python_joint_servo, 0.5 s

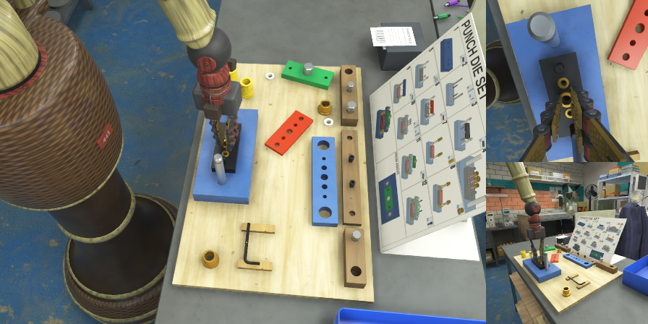R joints -11 13 58 92 0 16 101, 464 82 952, 2 0 -100, 100 0 2, 15. Torso joints 427. Base. Camera 713 -472 1774, -19 51 -84, 96 28 -5
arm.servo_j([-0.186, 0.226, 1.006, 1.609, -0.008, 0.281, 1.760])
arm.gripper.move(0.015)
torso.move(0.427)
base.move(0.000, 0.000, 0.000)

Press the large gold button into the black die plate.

arm.servo_j([-0.185, 0.252, 1.018, 1.595, -0.002, 0.264, 1.753])
torso.move(0.426)
